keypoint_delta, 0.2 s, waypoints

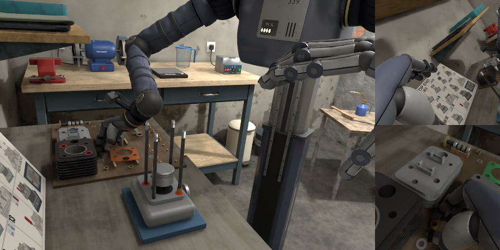R -232 402 766, -37 88 -28, -60 0 80, 5, tips 15 32 124, 16 60 126, 7 44 74, -10 40 66, -22 39 60. L 139 96 278, -51 76 39, 61 65 -47, 96, tips 15 12 123, 21 -106 124, 4 -106 125, -13 -107 122, -28 -104 102. Base. Camera 1286, 3 36 93, 100 -7 0

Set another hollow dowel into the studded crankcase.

R500500500497500504503500496t500504500i501495500m500500500r500500500l500500499 L500500500 B500500500
